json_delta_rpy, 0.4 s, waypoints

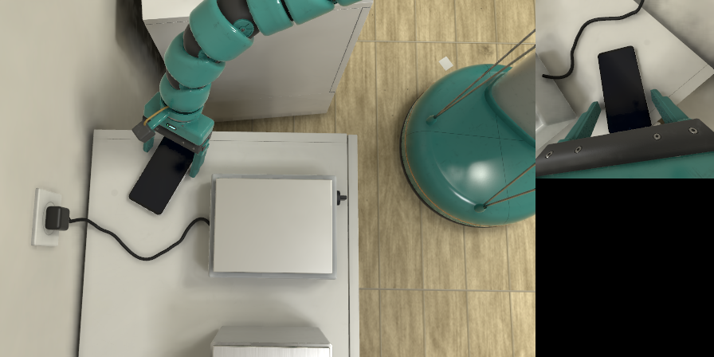R 794 -505 18, 51 15 -85, 29 -96 1, 88. Camera 793 -256 941, -11 -10 -99, -72 70 0

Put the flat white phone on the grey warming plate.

{"arm": {"position": {"x": 0.0, "y": -0.2, "z": -0.8}, "grip": 0.56}}
